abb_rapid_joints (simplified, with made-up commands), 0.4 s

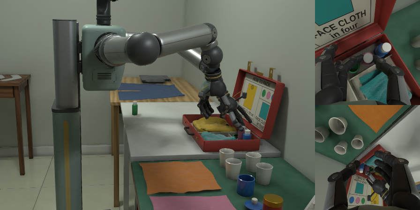R joints 132 83 -120 120 -80 13 -6, 452 -387 975, 21 21 -96, -70 71 1, 34, tips 0 -27 145, 23 25 147, 0 25 146, -23 25 147. L joints 95 -10 -114 67 -41 -11 -137, 651 -213 861, 47 -36 -81, -59 -80 1, 18, tips 0 20 144, 23 -77 145, 0 -16 146, -23 -78 145. Torso joints 680. Base. Camera -29 -1598 1312, 20 95 -24, 98 -20 3
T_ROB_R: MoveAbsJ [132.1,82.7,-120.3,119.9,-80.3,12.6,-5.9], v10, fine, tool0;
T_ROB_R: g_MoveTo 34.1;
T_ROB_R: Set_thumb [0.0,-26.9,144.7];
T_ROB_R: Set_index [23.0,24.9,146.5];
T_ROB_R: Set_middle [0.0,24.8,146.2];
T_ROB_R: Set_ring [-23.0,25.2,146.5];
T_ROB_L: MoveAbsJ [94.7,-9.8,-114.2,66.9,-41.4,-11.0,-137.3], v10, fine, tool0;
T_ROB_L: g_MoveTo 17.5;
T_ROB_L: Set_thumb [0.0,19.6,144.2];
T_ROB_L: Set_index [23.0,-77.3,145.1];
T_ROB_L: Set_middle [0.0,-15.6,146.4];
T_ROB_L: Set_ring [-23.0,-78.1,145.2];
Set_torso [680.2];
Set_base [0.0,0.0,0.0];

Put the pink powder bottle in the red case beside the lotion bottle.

T_ROB_R: g_MoveTo 34.6;
T_ROB_R: Set_thumb [0.0,-27.5,145.0];
T_ROB_R: Set_index [23.0,25.0,147.0];
T_ROB_R: Set_middle [0.0,24.7,146.3];
T_ROB_R: Set_ring [-23.0,25.7,146.7];
T_ROB_L: MoveAbsJ [94.7,-9.8,-114.2,66.8,-41.4,-10.9,-137.3], v10, fine, tool0;
T_ROB_L: g_MoveTo 19.8;
T_ROB_L: Set_thumb [0.0,21.1,144.4];
T_ROB_L: Set_index [23.0,-77.4,145.0];
T_ROB_L: Set_middle [0.0,-16.7,146.4];
T_ROB_L: Set_ring [-23.0,-78.0,145.3];
Set_base [0.0,0.1,0.0];
